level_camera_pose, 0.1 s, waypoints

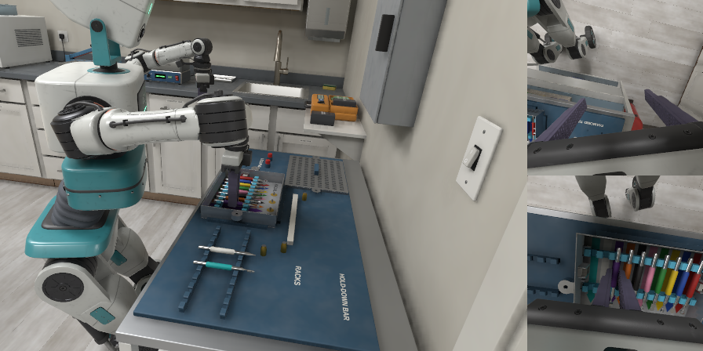R -53 495 882, 0 100 0, 14 0 99, 15. L -222 373 1357, 0 100 0, -22 0 98, 128. Base. Camera 533, 3 42 91, 100 -7 0
R487624471500600500514500599015 L445593589500600500478500598128 B500500500

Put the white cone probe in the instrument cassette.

R487619470500600500515500599015 L444593589
